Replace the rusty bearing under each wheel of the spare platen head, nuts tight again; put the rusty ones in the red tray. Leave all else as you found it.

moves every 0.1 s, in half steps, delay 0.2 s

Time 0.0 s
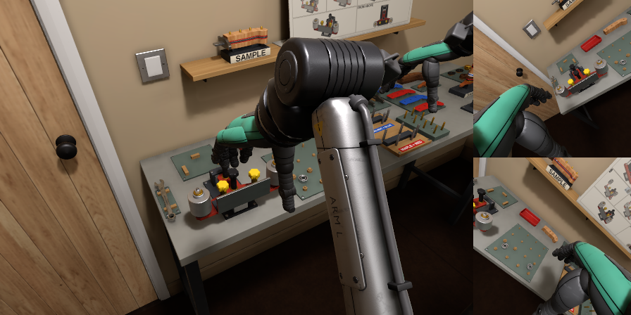C538 R589580401501600499447501585096t515488623i521606624m504606625r487607622l472604602e680556405 L503572328500600499553499415096t515512623i521394624m504394625r487393622l472396602e529579247

hold
Lm500502500
Li498500500m500519499r500511501l500502501
Li496500500m500544485r500542494l502524507
Li495500500m501554462r502563467l506554496
Lm502540457r503549448l507560468
Li498500500m502516470r502522458l505537455
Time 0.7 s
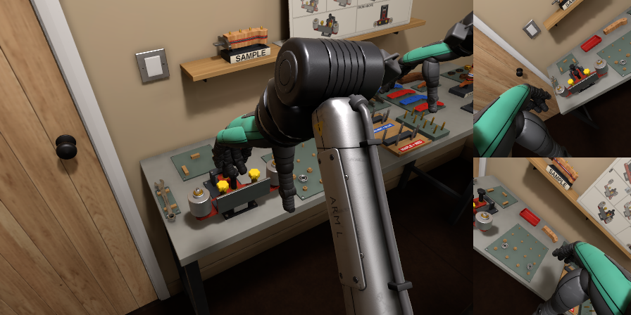C538 R589580401501600499447501585096t515488623i521606624m504606625r487607622l472604602e680556405 L503572328500600499553499415080t515512623i517394624m504440608r488439612l474425609e529579247

Lm501504488r501503481l501510466
Lm500501494l500500486
Lm500500496r500500498l500498495
Rm500498500 Lm500500497r500499496l501499497
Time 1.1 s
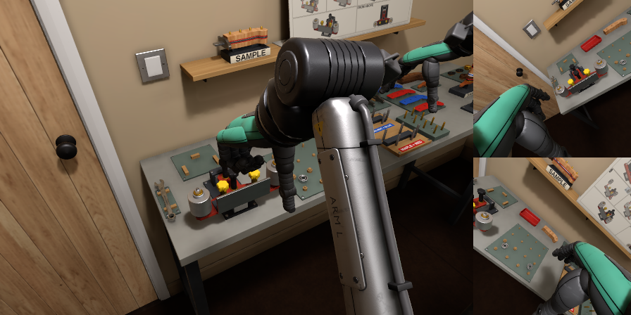C538 R590580401501600499447501585096t515488623i521606624m504606625r487607622l472604602e680556405 L503572328500600499553499415072t515512623i515395624m506456578r490461571l478462564e529579247

Ri498500500m500481499r500489501l500498501 Lr500499496
Ri496500500m500456485r500458494l502476507 Lr500500498l500500499
Ri495500500m502446462r502437467l506446496 Lr500500499
Rm502460457r503451448l507440468
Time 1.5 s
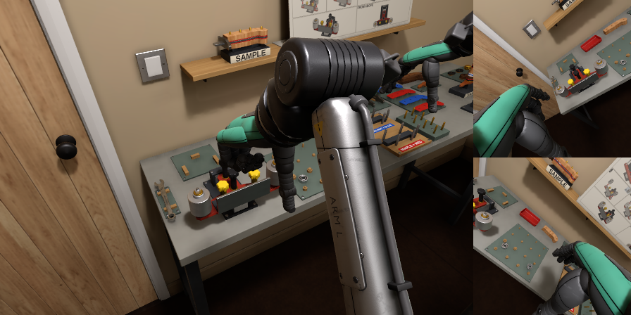C538 R589580401501600499447501585096t515488623i520606624m504593625r487598622l472602604e680556405 L503572328500600499553499415072t515512623i515394624m506456575r490460567l479461560e529579247

Ri498500500m502484470l505463455
Rl501490466
Rm500499494l500500486
Ri500499500m500500496r500500495l500501494
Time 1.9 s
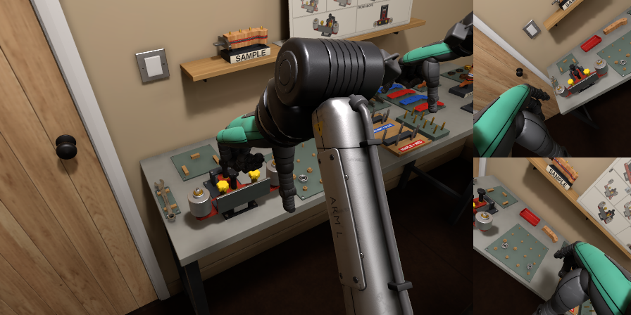C538 R590580401501600499447501585072t515488623i516605624m506544580r490540572l479537570e680556405 L503572328500600499553499415072t515512623i515394624m506457575r490460566l479461560e529579247

R502502502t500506501i500494501m500500497 L507502507t500494502i500505502
R506506503t500511501i500489501 L520508519t500489502i500511502
R507508505t500512501i500486498 L529512528t500489501i500511501
R509508507t500511499i500486492 L530512530t500490499i500512496
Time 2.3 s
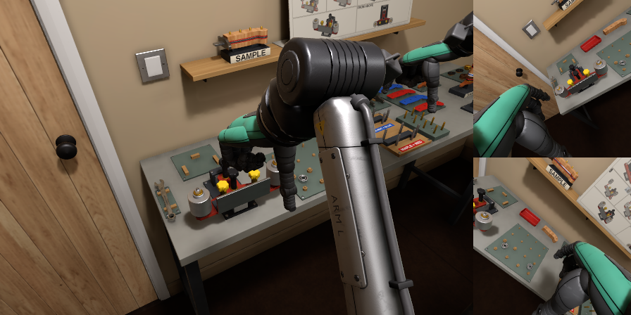C538 R590581401501600499447501585062t515494624i515598625m506544575r490540566l479539560e681556406 L505573330500600499553499415063t515507625i515400626m506457575r490460566l479461560e529579247

R507510507t500511493i500486484 L530512530t500492495i500510491
R507510505t500513485i500489486 L528512530t500490490i500512484
R507508505t500510484i501490491 L528512530t501488483i501511486
R507508505t501508489i502490497 L528512530t501490487i501510492
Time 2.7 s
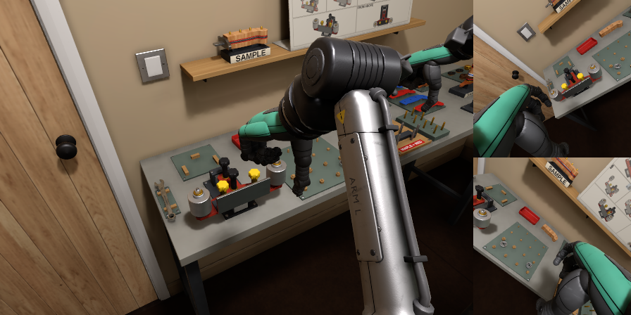C538 R591583402501600499447501585039t515508620i516580613m506544575r490540566l479539560e682557406 L511575336500600499553499415044t515495622i516415619m506457575r490460566l479461560e530576247

R507508507t501511495i501490499 L530512530t500489492i501510498
R507508507t501510498i500495500 L528510530t500490498i501510500
R505506505t501507500i500500501 L521508521t501489499i501505500
Rt500504499i501494498m500500498r500501498l500500499 Lt500497499i500501499
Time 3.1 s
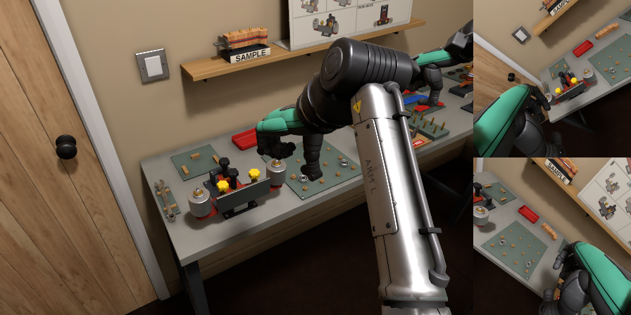C538 R593584404501600499447501585020t517521607i517568607m506544575r490540566l479539560e684558407 L517578342500600499553499415022t516480607i517430608m506457575r490460566l479461560e531570247

Rt499496500i500497500m500500499r500501500 L502500500t500497498i501507497m500500498r500500498l500500498
Rt500501500m500500501 Lt500503500i500502500m500500499r500500499l501500500
Rt501503500i500501501m500500501r500500501l501500500 Lt501498501
Rt501504500 Lt501494499i501505499l501500500
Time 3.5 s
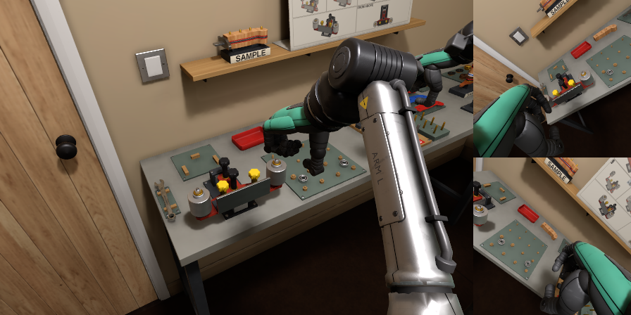C538 R593585404501600499447501585015t516524606i518564607m506544573r490540566l478539559e685559407 L519579344500600499553499415012t517473606i518436606m506457573r490460565l478461559e532568248

R500500498t500505498i501493497m500500499r500500499 Lt500498500i500499500m500500501r500500501l500501500
R499504494496500501500t500501500i499500500m500500501r499500500 Lt500497499i500503499r499500500l500500499
R498508488490500503500i499502501m500500501 Lt500501501i499497501r500500501l500500501
R494512481483498504500i499503501e504502501
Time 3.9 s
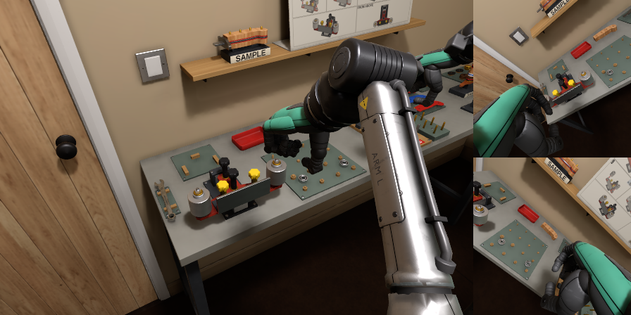C538 R593586403500600498447502585008t517530605i518562606m506543574r490540566l479539559e685559407 L519579344500600499553499415009t517471606i518437607m506457574r490460566l479461559e532568248

R491516475477498507500i500501500e506506503
R491518464471500508500r501500500e505510505
R490518454462500511500e507516507
R489516446454502512500e511518508
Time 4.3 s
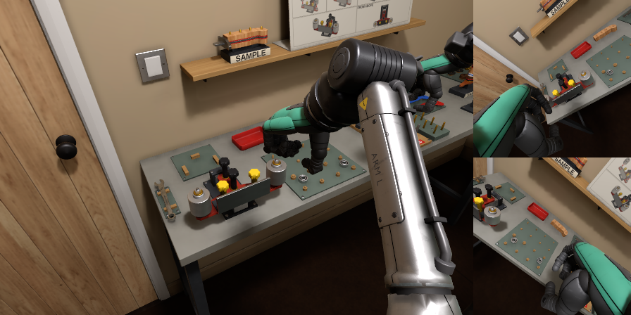C538 R591589397496598482446513583010t517529606i518565608m506543575r490540566l479539559e686561408 L519579344500600499553499415010t517471607i517435608m506457574r490460567l479461560e532568248

R488512440446504511500e509518507
R487506434440506512500e507518507
R487496430434508513500e511526510
R488482428426512512500e513524508
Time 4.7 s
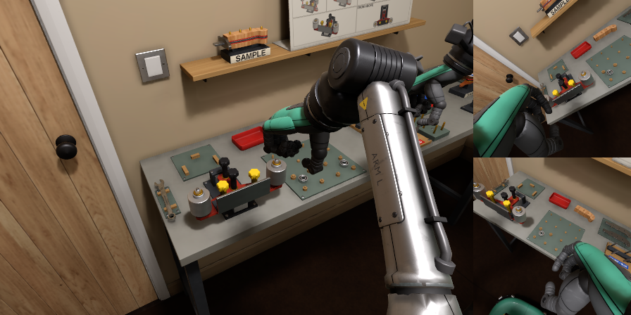C538 R589591385488587452446535577010t517529606i518565608m506543575r490540566l479539559e687564409 L519579344500600499553499415010t517471607i517435608m506457574r490460567l479461560e532568248

R488470428418516509500e513526508
R486454436412520506500e517530508
R487438448407524504500e517534508
R486426466399526499500e519534509
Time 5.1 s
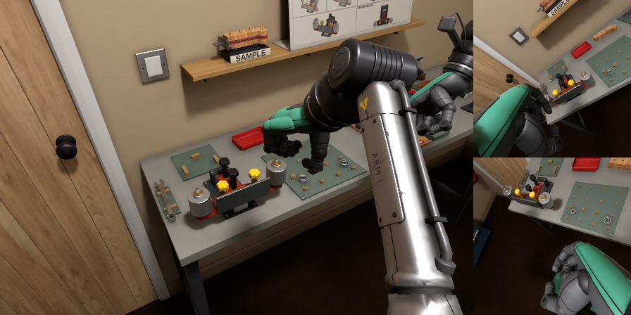C538 R585583366473540412450572548010t517529606i518565608m506543575r490540566l479539559e691570411 L519579344500600499553499415010t517471607i517435608m506457574r490460567l479461560e532568248

R483414488394530496500e524530505
R482414514390532489500e522534505
R481414538387532485500e524532503
R479424564384532480500e522536503
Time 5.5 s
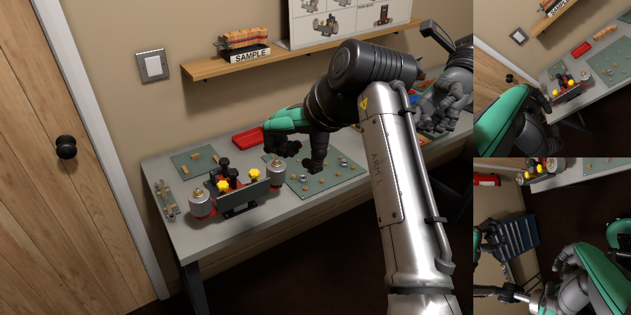C538 R580563363453473416458591494010t517529606i518565608m506543575r491540566l479539559e695576413 L519578344500600499553499415010t517471607i517435608m506457574r490460567l479461560e532568248

R478434588380534476500e522532501
R478450604377532471500e520532501
R479466612377530467500e520522499
R479484612376528465500e516514498
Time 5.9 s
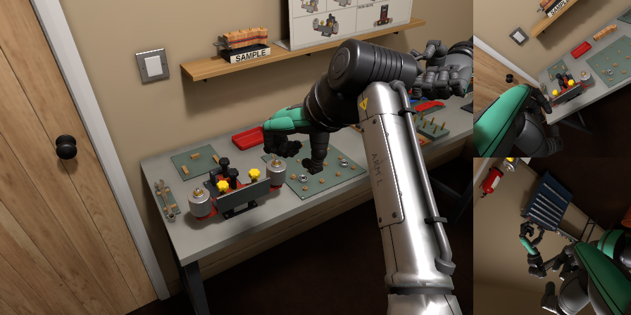C538 R575549380432435467463570439010t517529606i518565608m506543575r491540566l479539559e699581413 L519579344500600499553499415010t517471607i517435608m506457574r490460567l479461560e532568248

R484504605376524463500
R489528593376522461500
R494548578378520461500
R500568559380518460500e506508499
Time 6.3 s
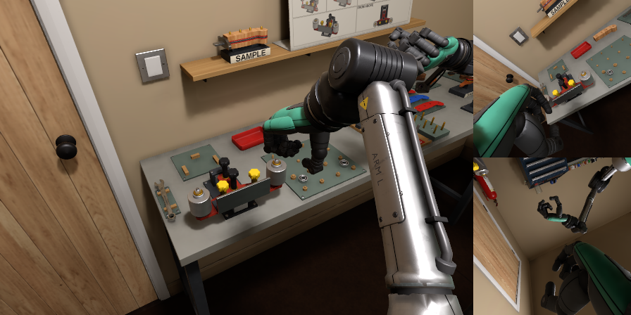C538 R570548405416459536458506409010t517529606i518565608m506543575r491540566l479539559e702584413 L519579344500600499553499415010t517471607i517435608m506457574r490460567l479461560e532568248

R509582540383516458500e512504498
R516588516389514457500e512504498
R523588495395512456500e506506499
R529588478401512454500e508506499
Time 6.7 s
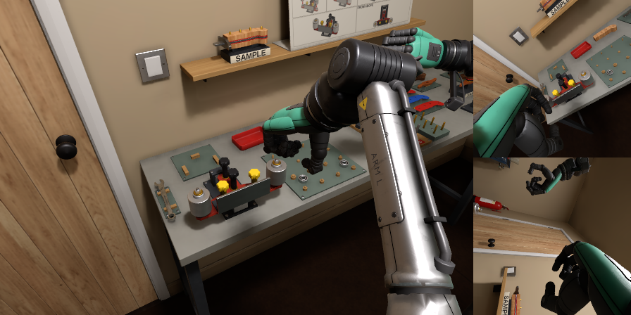C538 R571566417421528554440450437010t517529606i518565608m506543575r491540566l479539559e704585412 L519579344500600499553499415010t517471607i517435608m506457574r490460567l479461560e532568248

R537584467407512453500e510498497
R543576463420512453500e510498497
R549566466436512451500e506498499
R549558478456510452500e502498500
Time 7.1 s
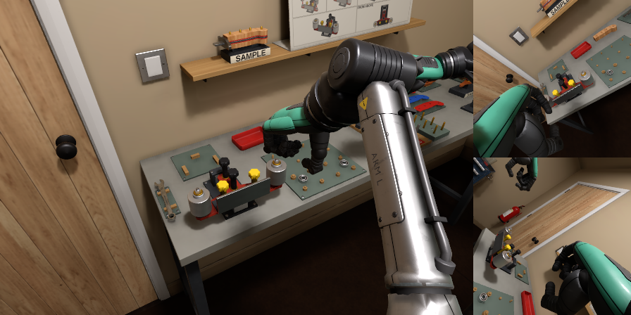C538 R581589410447583515415448489010t517529606i518565608m506543575r491540566l479539559e707586411 L519579344500600499553499415010t517471607i517435608m506457574r490460567l479461560e532568248

R547546496476508456500e494496501
R543538508489506460500
R538532515499504466500
R534524519504502472500
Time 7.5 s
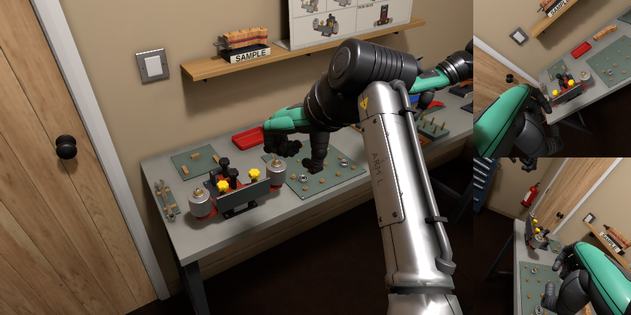C538 R591600406473596497404474503010t517529606i518565608m506543575r491540566l479539559e707586411 L519579344500600499553499415010t517471607i517435608m506457574r490460567l479461560e532568248

R530518516503502476500
R526512516503502480500
R520508513504502484500
R515506508504500488500
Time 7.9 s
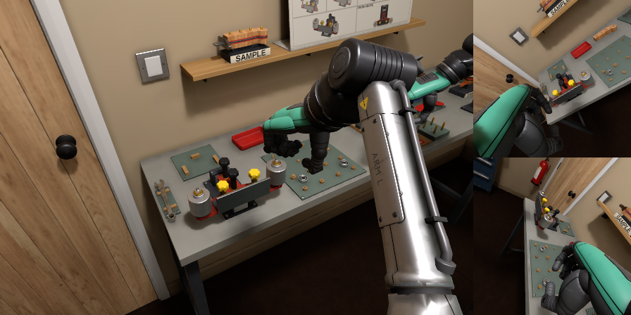C538 R600605410495600498400495505010t517529606i518565608m506543575r491540566l479539559e706584412 L519579344500600499553499415010t517471607i517435608m506457574r490460567l479461560e532568248

hold
R502500502500500498500
hold
R500500500
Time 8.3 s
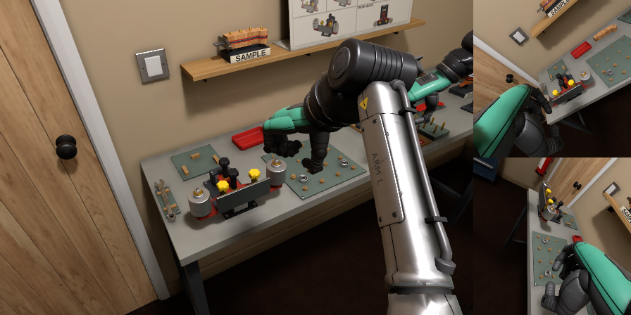C538 R602606412500600500400500505010t517529606i518565608m506543575r491540566l479539559e706583412 L519579344500600499553499415010t517471607i517435608m506457574r490460567l479461560e532568248

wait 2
L498500500
L496504497500498498500
L493510495503496496500e497514496
Re498506502 L489514494505494495500e497520492
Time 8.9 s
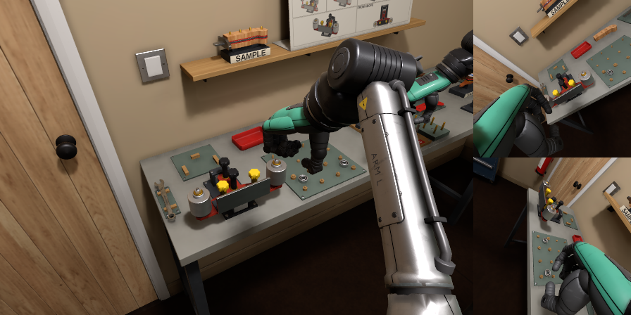C538 R602606412500600500400500505010t517529606i518565608m506543575r491540566l479539559e706583412 L518579344500600499553499415010t517471607i517435608m506457574r490460567l479461560e532568248

L487518494505494493500e495528491
L484524496505494491500e495530493
L486528500508494489500e492536497
L491532505508496489500e490542501
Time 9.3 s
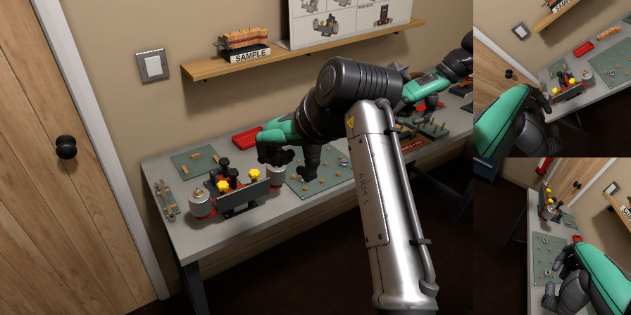C538 R602606412500600500400500505010t517529606i518565608m506543575r491540566l479539559e705584412 L516583343506600503557499418010t517471607i517435608m506457574r490460567l479461560e531574246

L496536512506496489500e487544506
L503538521506498489500e484546514
L512538530506502489500e483546522
Re500498502 L523536539506506489500e482544530
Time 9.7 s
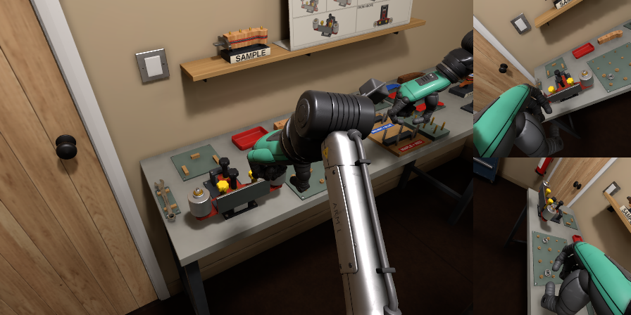C538 R602606411500600500400500505010t517529606i518565608m506543575r491540566l479539559e705584412 L515590345514599508559498419010t517471607i517435608m506457574r490460567l479461560e529581247

L532534549505508491500e479540538
L541528556505510495500e477532547
L550528561503512496500e479524552
L558522562500516498500e480514558
